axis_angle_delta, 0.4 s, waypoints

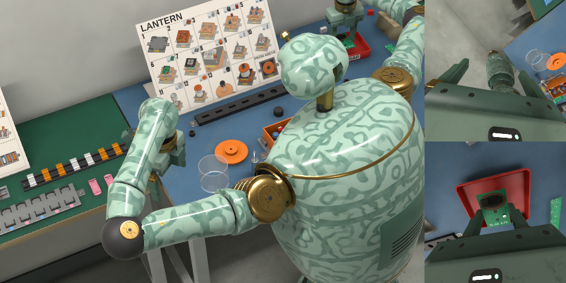R 511 -575 56, 0 1 -100, -46 -89 -1, 55. L 350 298 218, 0 0 -100, 32 -95 0, 110. Base. Camera -602 950 1471, 54 -46 -71, -69 -72 -7

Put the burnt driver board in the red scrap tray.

right position: 0.4 -0.3 -0.2; rotation: -0.58 -0.55 -0.59 0.6; gripper: 5.1
left position: 0.0 0.0 0.0
base: 0.0 0.0 0.0
